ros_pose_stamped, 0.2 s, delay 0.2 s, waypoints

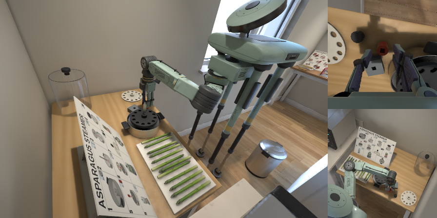R 602 -148 909, 0 0 -100, -20 98 0, 51. Base. Camera 925 543 1423, -45 -67 -59, -87 47 12
pose: {position: {x: 0.6022, y: -0.1483, z: 0.9087}, orientation: {x: -0.098, y: 0.995, z: 0.000, w: 0.000}}
gripper: {position: 0.0505}
base: {forward: 0.0000, left: 0.0000, turn_left: 0.000}

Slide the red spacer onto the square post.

pose: {position: {x: 0.6024, y: -0.1484, z: 0.8999}, orientation: {x: -0.091, y: 0.996, z: -0.002, w: 0.000}}
base: {forward: -0.0002, left: 0.0002, turn_left: 0.000}
